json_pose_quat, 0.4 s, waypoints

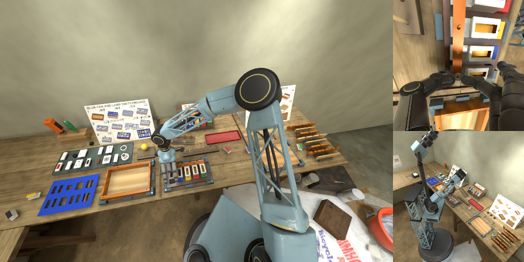R 183 581 62, -12 -13 -98, -70 -70 18, 11, tips 0 -19 158, 30 94 176, 0 15 160, -30 95 177. Base. Head 35 52. Camera 1 253 863, 50 35 -79, 58 -82 0
{"arm": {"position": [0.183, 0.581, 0.062], "rotation": [0.083, 0.920, -0.381, -0.033], "gripper": 0.011, "thumb": [0.000, -0.019, 0.158], "index": [0.030, 0.094, 0.176], "middle": [0.000, 0.015, 0.160], "ring": [-0.030, 0.095, 0.177]}, "base": [0.000, 0.000, 0.000], "head": [0.615, 0.909]}

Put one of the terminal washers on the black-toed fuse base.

{"arm": {"position": [0.182, 0.581, 0.053], "rotation": [0.083, 0.920, -0.381, -0.031], "gripper": 0.000, "thumb": [0.000, -0.016, 0.156], "middle": [0.000, 0.010, 0.158]}, "head": [0.613, 0.909]}
